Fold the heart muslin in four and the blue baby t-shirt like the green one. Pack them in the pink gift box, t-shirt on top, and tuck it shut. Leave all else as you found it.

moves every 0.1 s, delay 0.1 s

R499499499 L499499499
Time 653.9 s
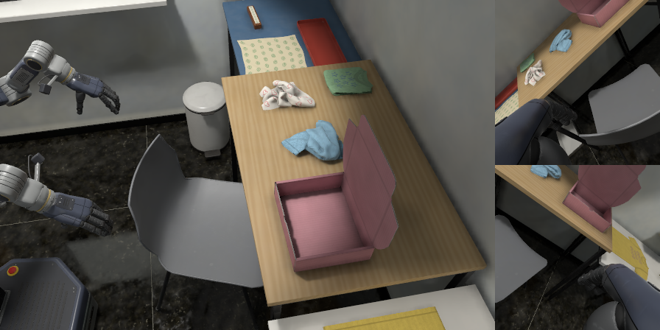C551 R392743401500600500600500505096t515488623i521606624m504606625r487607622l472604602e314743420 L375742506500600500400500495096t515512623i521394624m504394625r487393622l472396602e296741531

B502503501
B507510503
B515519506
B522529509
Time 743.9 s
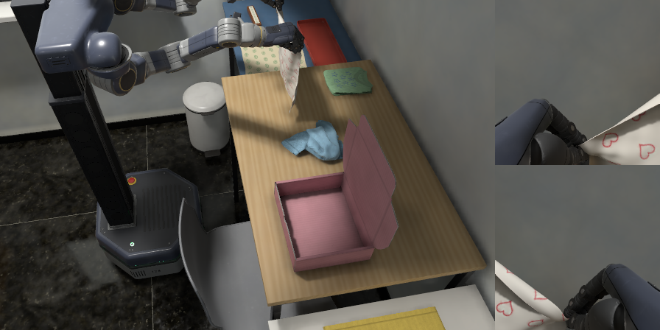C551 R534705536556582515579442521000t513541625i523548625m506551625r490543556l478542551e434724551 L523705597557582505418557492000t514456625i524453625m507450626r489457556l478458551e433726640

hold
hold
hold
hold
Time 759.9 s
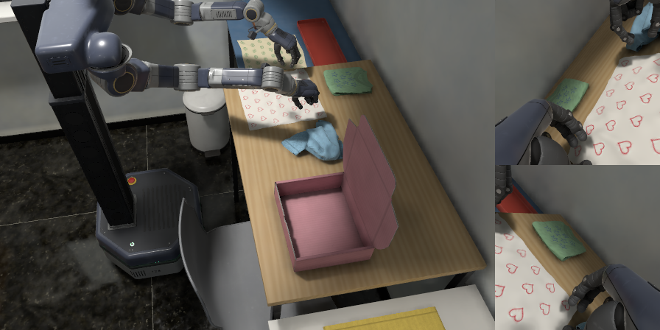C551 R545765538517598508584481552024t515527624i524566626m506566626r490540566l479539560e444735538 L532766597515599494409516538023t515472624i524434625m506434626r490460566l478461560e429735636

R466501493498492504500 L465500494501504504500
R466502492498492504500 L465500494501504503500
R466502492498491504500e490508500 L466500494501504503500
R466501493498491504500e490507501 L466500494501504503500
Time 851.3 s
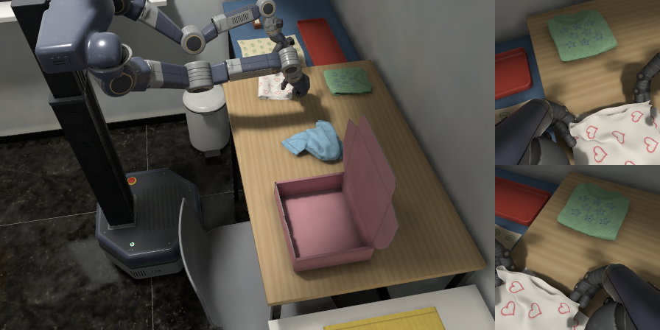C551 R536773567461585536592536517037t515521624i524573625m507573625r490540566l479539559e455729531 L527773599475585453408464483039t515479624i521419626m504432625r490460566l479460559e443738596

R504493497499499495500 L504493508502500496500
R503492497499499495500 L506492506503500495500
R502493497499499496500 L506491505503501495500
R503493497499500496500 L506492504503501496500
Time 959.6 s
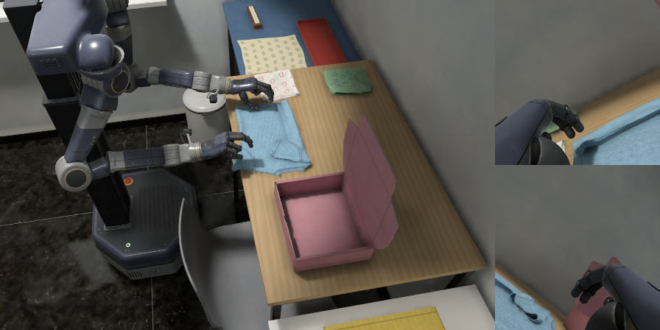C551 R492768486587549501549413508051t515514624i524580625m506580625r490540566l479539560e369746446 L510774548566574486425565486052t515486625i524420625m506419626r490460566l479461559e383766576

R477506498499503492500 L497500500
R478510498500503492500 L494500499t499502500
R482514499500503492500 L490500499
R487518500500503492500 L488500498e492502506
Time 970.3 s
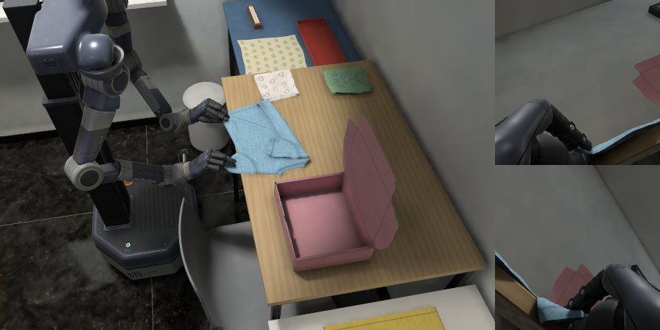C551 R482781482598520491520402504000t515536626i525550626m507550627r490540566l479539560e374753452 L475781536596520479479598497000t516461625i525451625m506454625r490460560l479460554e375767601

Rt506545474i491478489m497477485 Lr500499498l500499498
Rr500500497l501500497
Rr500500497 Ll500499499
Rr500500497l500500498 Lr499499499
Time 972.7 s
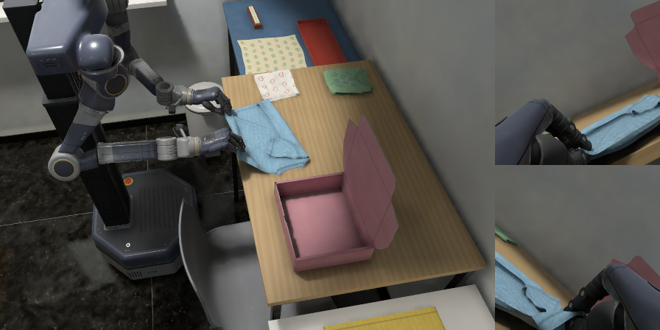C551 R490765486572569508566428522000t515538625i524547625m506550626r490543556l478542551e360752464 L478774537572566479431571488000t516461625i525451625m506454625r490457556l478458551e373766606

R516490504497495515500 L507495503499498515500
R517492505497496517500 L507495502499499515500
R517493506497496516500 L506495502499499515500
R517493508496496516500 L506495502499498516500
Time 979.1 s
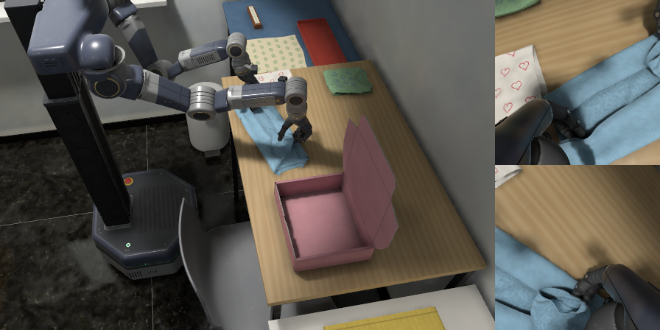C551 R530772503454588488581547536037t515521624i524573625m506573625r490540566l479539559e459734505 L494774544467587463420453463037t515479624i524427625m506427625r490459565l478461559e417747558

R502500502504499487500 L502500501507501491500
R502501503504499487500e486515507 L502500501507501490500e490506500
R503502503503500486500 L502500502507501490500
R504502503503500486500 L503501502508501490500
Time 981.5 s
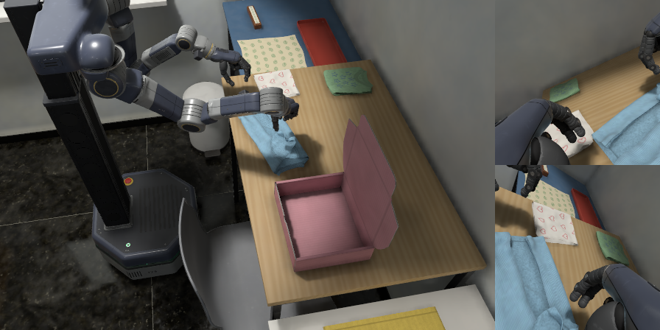C551 R523758508502600503539496592037t515521624i524573625m506573625r490540566l479539559e452744502 L487757561534591476406530483037t515479624i524427625m506427625r490459566l478461559e386767584

hold
R499500500500500500500
hold
hold
hold
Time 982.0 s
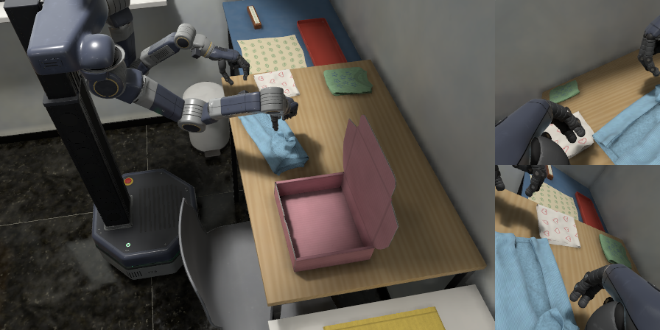C551 R522757508502600503537496593037t515521624i524573625m506573625r490540566l479539559e452743502 L487756562534591475406531483037t515479624i524427625m506427625r490459566l478461559e385767585

R498500500500504500500t500491500i500509500m500509500
R497501500500509500500t500483500i500517500m500517500
R496503500500513500500t500476500i500524500m500524500e490507509
R496504500500515500500t500475499i500522500m500525500
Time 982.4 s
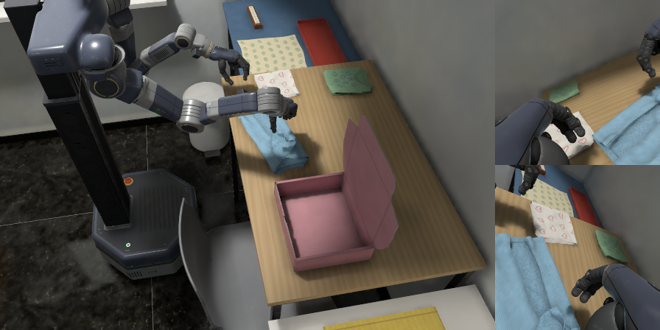C551 R522758508502600503545496589061t515509625i524586625m506585626r490540566l479539559e451745502 L487756562534591475406531483037t515479624i524427625m506427625r490459566l478461559e385767585

R495504501500516500500t500483498
R495504500500516500500i500507498
R496504499500516500500
R496504500500517500500
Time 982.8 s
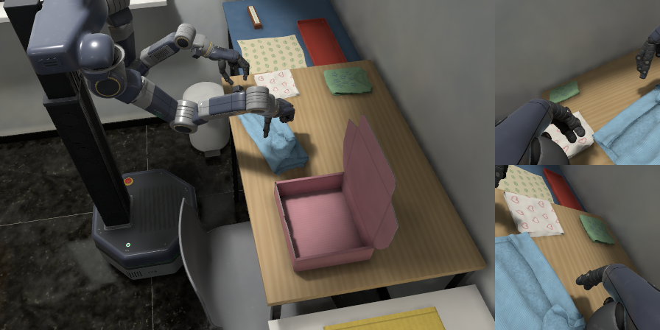C551 R520760508502600503565496576096t515489623i524603625m506606626r490540566l479539559e445749506 L487756562534591475406531483037t515479624i524427625m506427625r490459566l478461559e385767585

R496504500500517500500
R496503500500516500500
R495503500499516500500
R495504500499516500500
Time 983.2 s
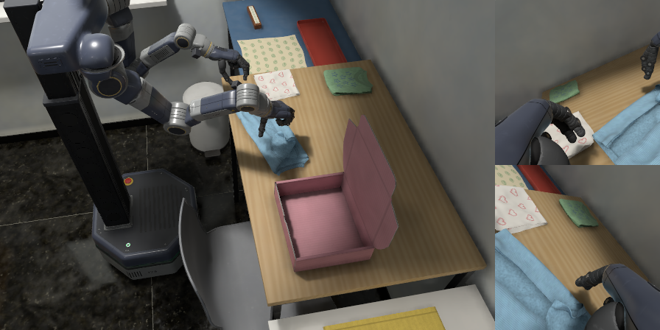C551 R519762507503600502582496557096t515488623i524601626m506606626r490540566l479539559e438753508 L487756562534591475406531483037t515479624i524427625m506427625r490459566l478461559e385767585

R496504500500516500500
R496504500500517500500
R496504500500517500500
R496504500500516500500
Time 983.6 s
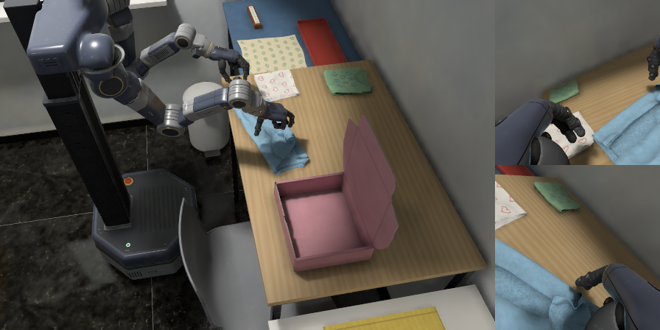C551 R517764507503600501594497534096t515488623i524601626m506606626r490540566l479539559e432757510 L487756562534591475406531483037t515479624i524427625m506427625r490459566l478461559e385767585

R496504499500516500500
R496504500500516500500
R495504500500516500500
R495504500499517500500
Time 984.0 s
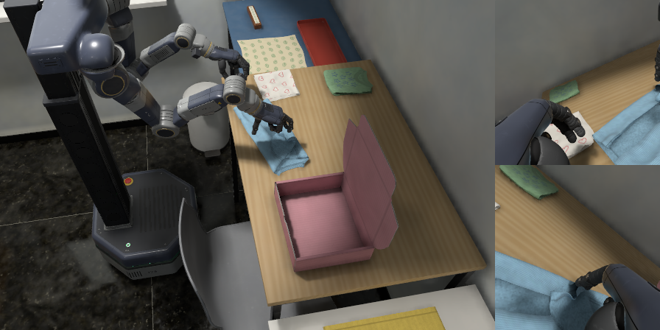C551 R516766507503600501599497510096t515488623i524601626m506606626r490540566l479539559e427759510 L487756562534591475406531483037t515479624i524427625m506427625r490459566l478461559e385767585

R496504500499517500500
R496504500500516500500e493501507
R496504500500516500500
R496504500500515500500
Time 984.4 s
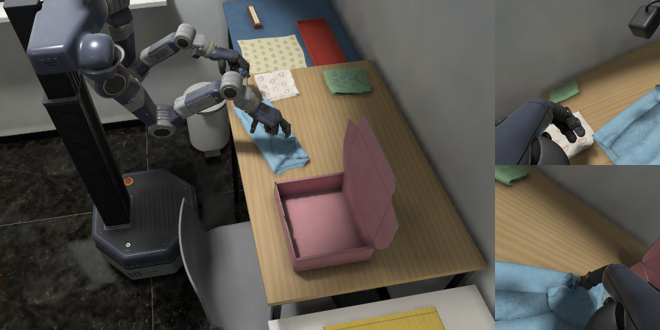C551 R514768507503600500599497485096t515488623i524601626m506606626r490540566l479539559e423760512 L487756562534591475406531483037t515479624i524427625m506427625r490459566l478461559e385767585

R497503500500512500500
R497502499500508500500
R498500500
hold
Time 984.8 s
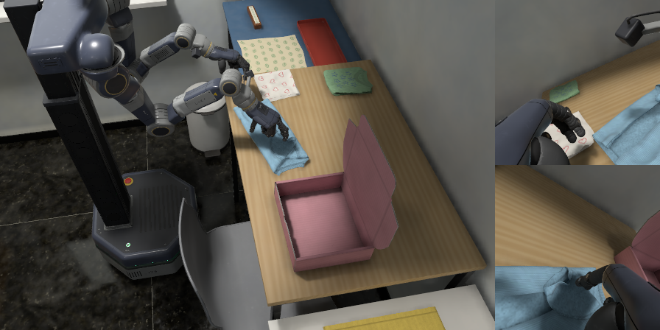C551 R514769507503600499595497470096t515488623i524601626m506606626r490540566l479539559e421760513 L487756562534591475406531483037t515479624i524427625m506427625r490459566l478461559e385767585

hold
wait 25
R499502501
R500505502
R500508502
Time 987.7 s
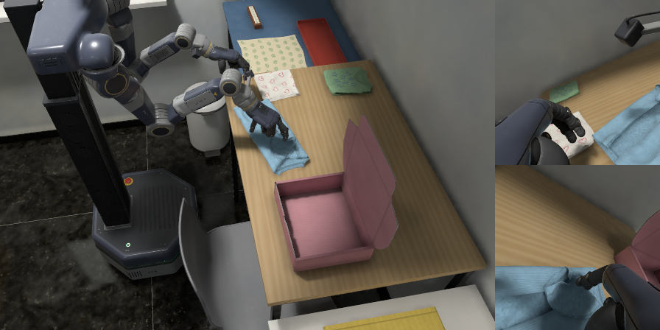C551 R514770507503600499595497470096t515488623i524602626m506606626r490540566l479539559e421760513 L487756562534591475406531483037t515479624i524427625m506427625r490459566l478461559e385767585

R500509503
R501509505
R502507507
R503506508
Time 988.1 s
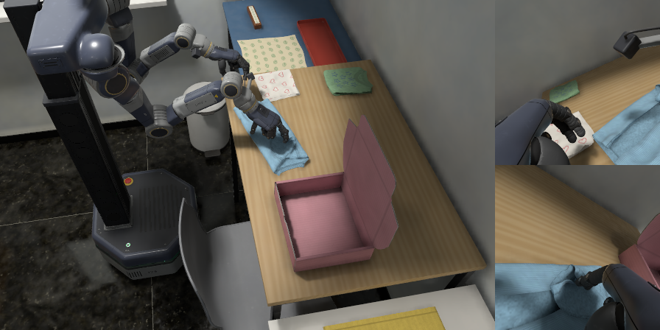C551 R514774508503600499595497470096t515488623i524602626m506606626r490540566l479539559e419761513 L487756562534591475406531483037t515479624i524427625m506427625r490459566l478461559e385767585

R503505509
R503504510
R503504510
R503504508
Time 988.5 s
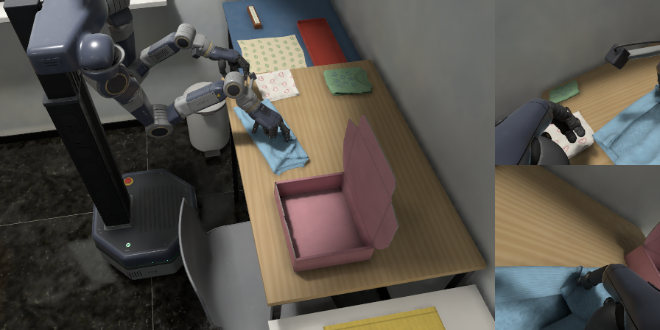C551 R516776512503600499595497470096t515488623i524602626m506606626r490540566l479539559e419761513 L487756562534591475406531483037t515479624i524427625m506427625r490459566l478461559e385767585

R502506506
R501505503
R500504500
hold
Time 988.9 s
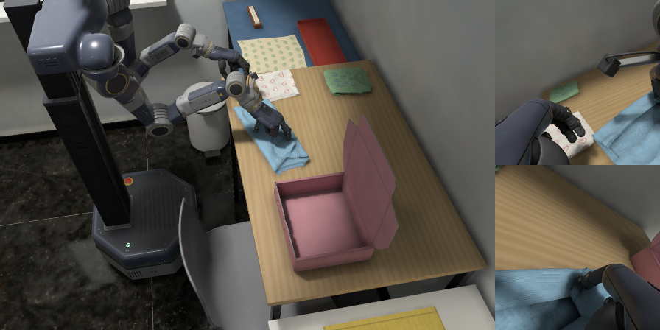C551 R517779515503600499595497470096t515488623i524602625m506606626r490540566l479539559e420761514 L487756562534591475406531483037t515479624i524427625m506427625r490459566l478461559e385767585

R499502500i500505498
Ri500506498
hold
Ri501506498
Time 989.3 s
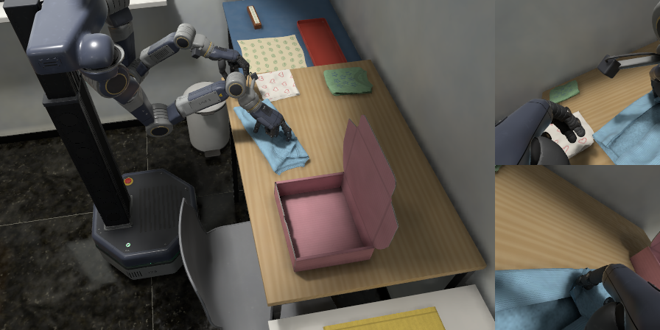C551 R517779515504600499595496470096t515488623i523605625m506606625r490540566l479539559e419761514 L487756562534591475406531483037t515479624i524427625m506427625r490459566l478461559e385767585

Ri500501499
Ri500499500m500500499
Rt501501500i500498501
R499501499500498500500
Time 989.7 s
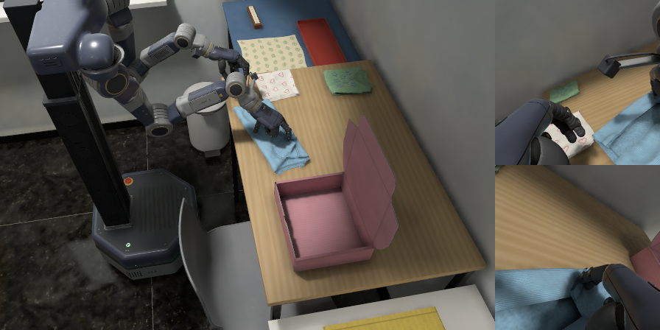C551 R517779515504600499595496470096t514488623i524607623m506606625r490540566l479539559e419761514 L487756562534591475406531483037t515479624i524427625m506427625r490459566l478461559e385767585

R500501498500496499500
R502501496500494499500t501501500m501500501
R503501496500492500500t501502500
R503501495500491500500t500504501
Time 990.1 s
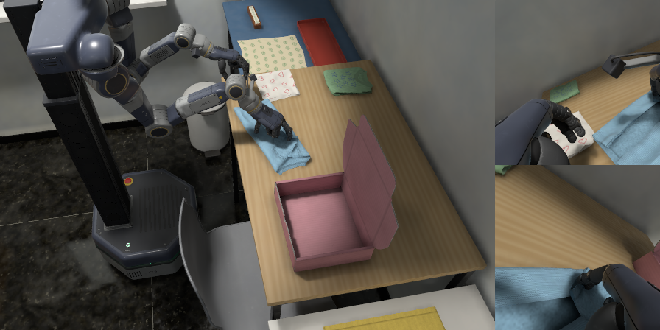C551 R518779514504600499597496476096t517488622i524606624m506606625r490540566l479539559e419761513 L487756562534591475406531483037t515479624i524427625m506427625r490459566l478461559e385767585

R504501495500489500500t499504501
R504501495500488500500
R503501496500488500500
R503502497500487500500t498502500
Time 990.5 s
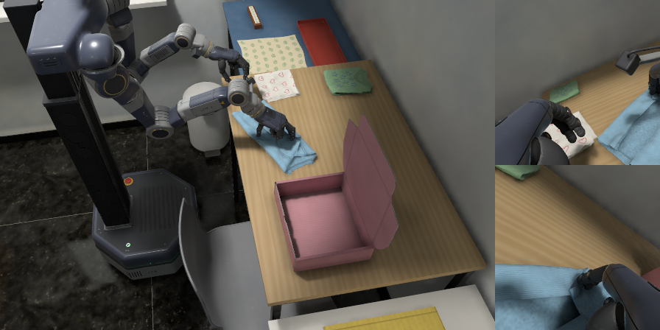C551 R520779513504600500600496492096t517490623i524606624m507606625r490540566l479539559e421761511 L487756562534591475406531483037t515479624i524427625m506427625r490459566l478461559e385767585

R503502498500487500500t498502500m500501500
R502501499500487500500
R501501500500487500500t498502500
R501502500500488500500
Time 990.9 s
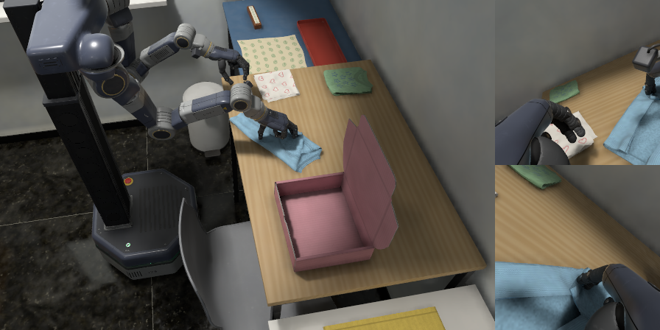C551 R521779512504600500599496511096t516491623i524606624m506607625r490540566l479539559e423761510 L487756562534591475406531483037t515479624i524427625m506427625r490459566l478461559e385767585

R501501502500488500500
R500501504500488500500t498502501
R499502506500489500500t498501500
R498501506500491500500
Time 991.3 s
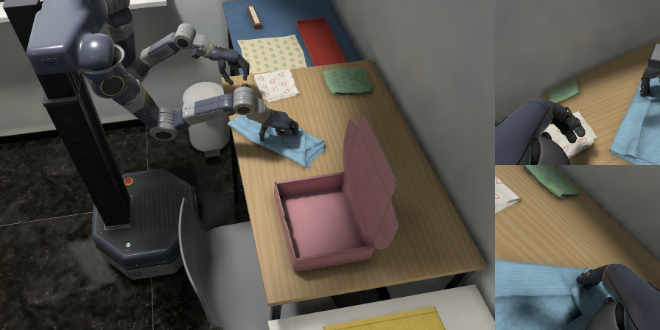C551 R522779514504600501596496527096t515491623i524606624m506607625r490540566l479539559e425760509 L487756562534591475406531483037t515479624i524427625m506427625r490459566l478461559e385767585

R498501505500494500500t499502500
Rm500499500
R499501501
R499501501500499500500t501501501
Rm501499501
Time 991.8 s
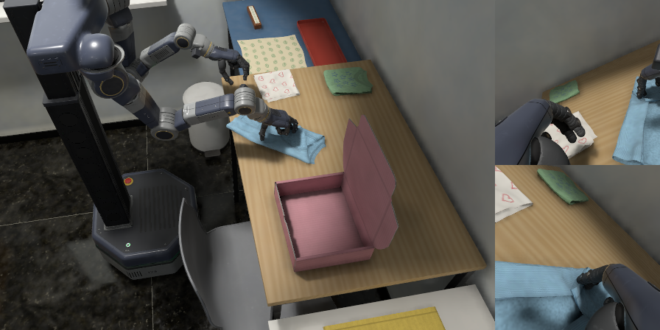C551 R522779515504600501594496534096t514491622i524606624m506607625r490540566l479539559e426760509 L487756562534591475406531483037t515479624i524427625m506427625r490459566l478461559e385767585

hold
Rt502502500
hold
Rt502501500
Rt502501501
hold
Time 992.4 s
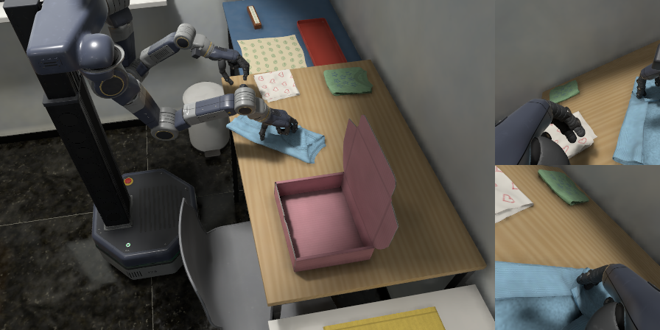C551 R522779515504600501594496534096t515491622i524606624m506607626r490540566l479539559e426760509 L487756562534591475406531483037t515479624i524427625m506427625r490459566l478461559e385767585

Rm501499500
Rt502501500
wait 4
Rm500499499
hold
hold
hold
Rm500500501
hold
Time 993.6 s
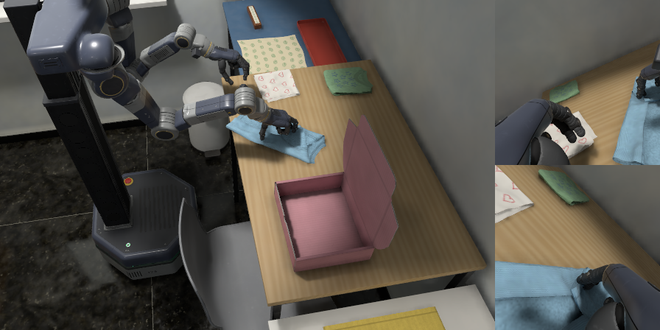C551 R522779515504600501594496535096t516491623i524606624m506607625r490540566l479539559e426760509 L487756562534591475406531483037t515479624i524427625m506427625r490459566l478461559e385767585

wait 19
Rm500499501
hold
hold
hold
hold
hold
R498502500500497500500
R498502500500494500500m500500499
R498502500500491500500
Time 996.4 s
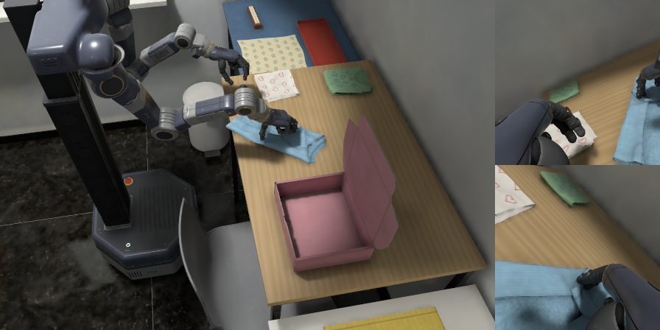C551 R522779515504600501593496537096t516491623i524606624m506606626r490540566l479539559e426760508 L487756562534591475406531483037t515479624i524427625m506427625r490459566l478461559e385767585

R498502500500489500500
R497501501500487500500
R496501502500486500500t498501500m501500500
R496502506500486500500
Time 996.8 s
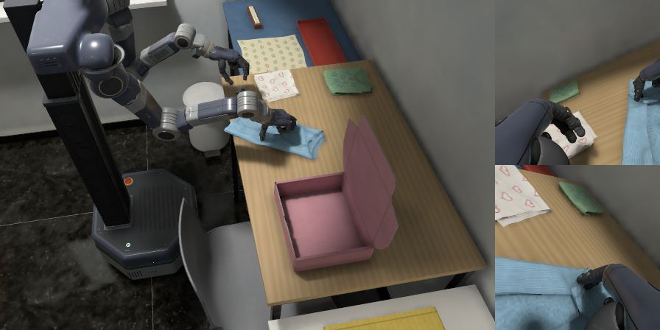C551 R521779516504600502585496552096t518491623i524606624m506606625r490540566l479539559e428759507 L487756562534591475406531483037t515479624i524427625m506427625r490459566l478461559e385767585

R496501509500487500500t497501500
R496501513500487500500m501500501e505497503
R496502515500486500500t498502501e505497504
R495501517500486500500
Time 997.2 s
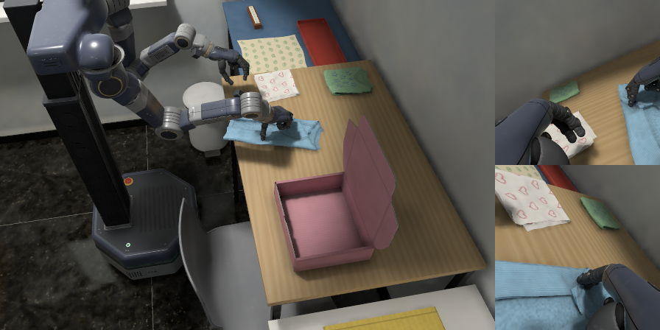C551 R520779520503600502574496567096t515491622i524606624m507607625r490540566l479539559e431758507 L487756562534591475406531483037t515479624i524427625m506427625r490459566l478461559e385767585

R494501517501486500500m500499500
R494502517501487500500t501502500
R495502516500487500500
R495501515500487500500t502502500
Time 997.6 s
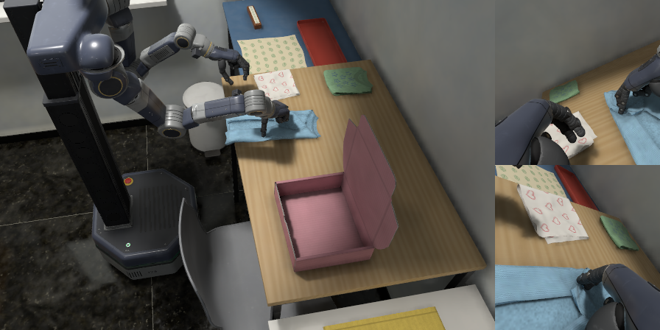C551 R518779527503600503559496580096t513490623i524606624m506606625r490540566l479539559e433757508 L487756562534591475406531483037t515479624i524427625m506427625r490459566l478461559e385767585

R495501514500489500500
R496502512500493500500
R496501510t502502501
R496501507
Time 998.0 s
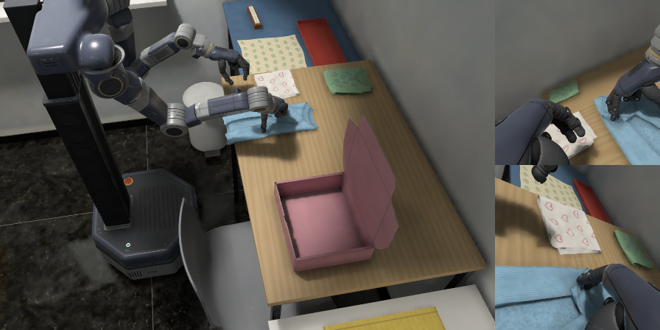C551 R517779532503600503549496587096t514491622i524606624m506606625r490540566l479539559e435756509 L487756562534591475406531483037t515479624i524427625m506427625r490459566l478461559e385767585

R496502505t502502501
Rt502501500
Rm501501500
hold
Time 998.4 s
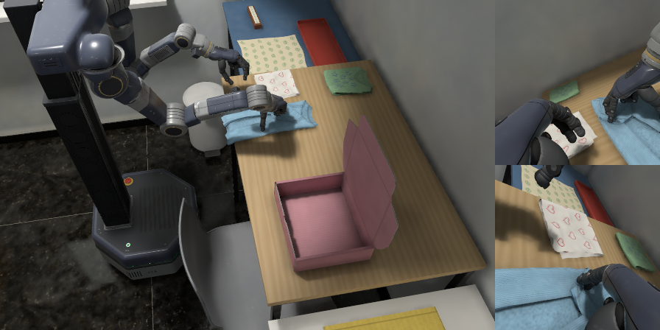C551 R516779534503600503548496587096t515491622i524606624m506606625r490540566l479539559e434756509 L487756562534591475406531483037t515479624i524427625m506427625r490459566l478461559e385767585

Rt502502501
hold
hold
Rt502501500
hold
hold
hold
Rm500500501
hold
hold
hold
hold
hold
Rm500500499
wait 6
Rt501501500
hold
Rm500500501
hold
hold
hold
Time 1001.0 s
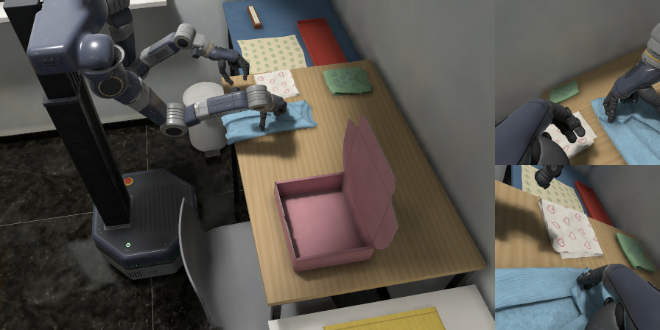C551 R516779534503600503548496588096t516491622i524606624m506606626r490540566l479539559e434756509 L487756562534591475406531483037t515479624i524427625m506427625r490459566l478461559e385767585

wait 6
Rm500500499
hold
Rt500501500
hold
hold
Rm500500501
hold
hold
hold
Rt501501501m501500500
hold
hold
hold
Rt501502500
Rt501501500
hold
Rt501502501
hold
hold
hold
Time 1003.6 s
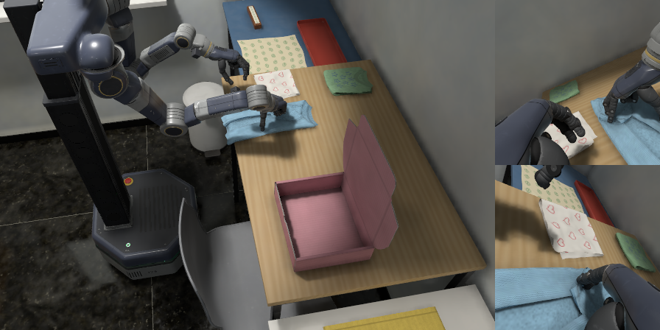C551 R516779534503600503548496587096t516491623i524606624m507606625r490540566l479539559e434756509 L487756562534591475406531483037t515479624i524427625m506427625r490459566l478461559e385767585

Rt501501500
hold
hold
Rm500499500
hold
hold
hold
hold
hold
hold
Rm500500501
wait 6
Rm500500499
Rt500502500
hold
hold
Rt501502501
hold
Rm500500501
hold
Rt501501500
hold
hold
hold
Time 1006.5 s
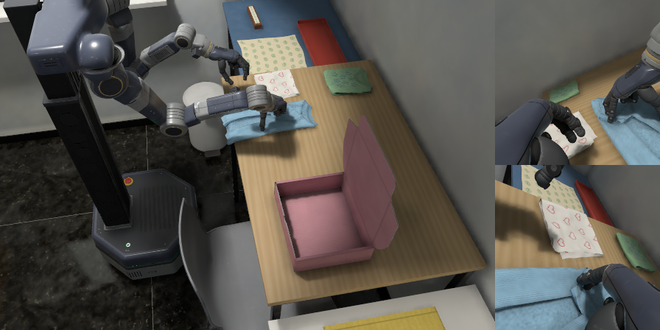C551 R516779534503600503548496587096t516491622i524606624m507606625r490540566l479539559e434756509 L487756562534591475406531483037t515479624i524427625m506427625r490459566l478461559e385767585

hold
hold
hold
hold
hold
Rm501500500
hold
hold
hold
Rt501501500
hold
hold
hold
Rm500500499
Rt502501500
hold
hold
Rm500499501
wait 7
R497501500500502501500
R496501500500504501500t501501501
R496501500500504500500
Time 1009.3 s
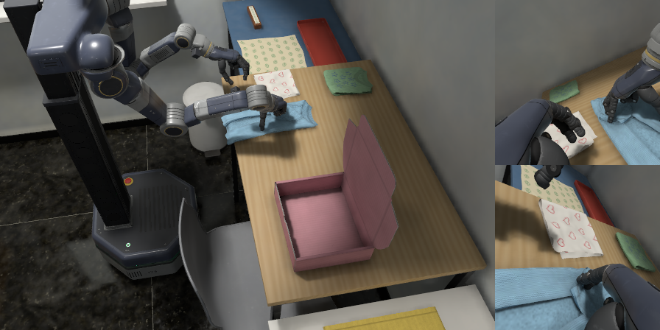C551 R516779534502600503549496587096t516491622i524606624m506606625r490540566l479539559e434756509 L487756562534591475406531483037t515479624i524427625m506427625r490459566l478461559e385767585

R497501500500504500500
R497497500
R498491499501502500500m500499501
R497482498502503498500
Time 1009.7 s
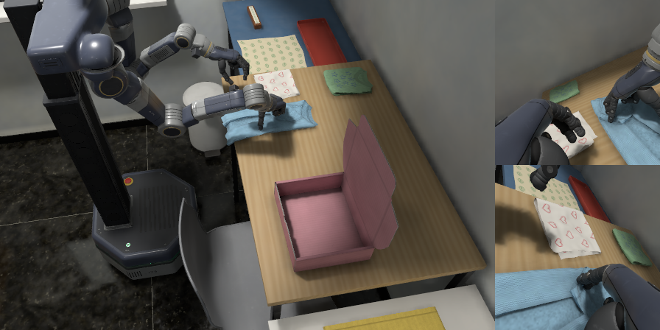C551 R515778534502600503554496584096t516492623i524606624m506607625r490540566l479539559e432757509 L487756562534591475406531483037t515479624i524427625m506427625r490459566l478461559e385767585

R495477497504505497500t499497500
R495484498503504498500t498496500m500500499
hold
hold
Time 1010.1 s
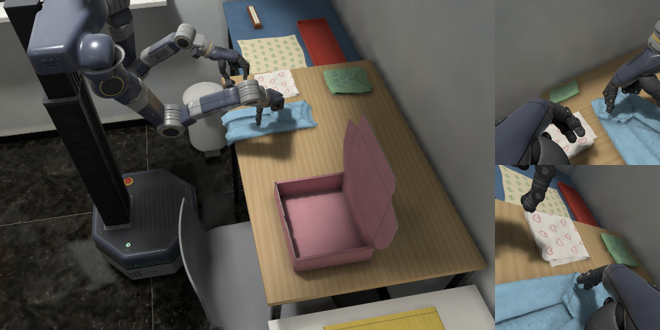C551 R514771533505600507558491581096t516489623i524606624m506606626r490540566l479539559e431757510 L487756562534591475406531483037t515479624i524427625m506427625r490459566l478461559e385767585

Rm500501500
hold
R498499499t500508501i500496501m500495500 L498499500500500499500t500505500i500495500m500495500
R495496496503503499500t500516501i500488501m500488500 L496500498500500497500t500508500i500492500m500492500
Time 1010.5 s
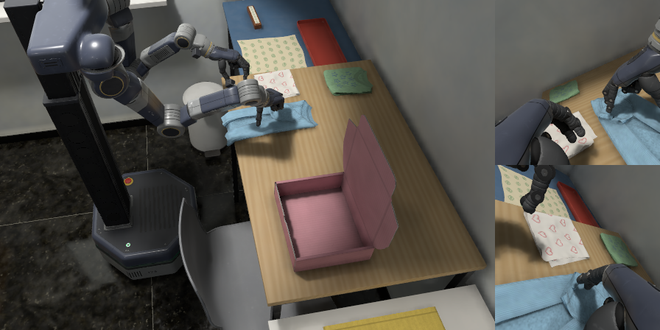C551 R514771533505600507558491581096t515488623i524606624m506607625r490540566l479539559e431757510 L487756562534591475406531483037t515479624i524427625m506427625r490459566l478461559e385767585

R491493493506505498500t500515501i500487501m500488500 L493501496500501494500t500507500
R487491491509507498500t500512500i500488500m500488500 L490502494500501491500m500497500
R485490489511509498500t500511500i500489500m500488500 L489502493500501489500
R484489488512510498500t500507500i500489500m500488500 L489502492499501489500
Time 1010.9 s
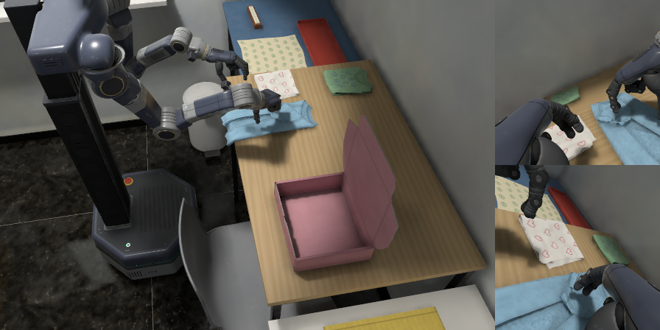C551 R511769531508599515563484576072t515505624i524592626m506593625r490540566l479539559e427760508 L485756560541587475409538484052t515486624i524420625m506420625r490459566l478461559e379768591

R483489487512510497500t500506500i500499500m500498500 L489502493499501489500
R483490487512509496500t501519498i499494500m500494499r500501498l500500498 L489503493500502489500
R482491488512509496500t500503500i500498500m500498500r499500500l499500500 L488504492500502488500
R481493488512508495500t501516497i499488498m500488498r500500499l500500499 L488504492499501488500
